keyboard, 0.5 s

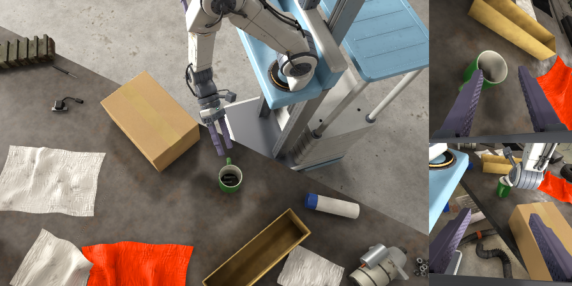R -46 703 726, 26 45 -85, -92 -16 -36, 80. L 30 885 334, 32 56 -77, -47 -61 -64, 48. Camera 1066, 0 93 37, 100 0 0

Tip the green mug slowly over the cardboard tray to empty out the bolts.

L> d7 f66 w35 i4 e27 l24
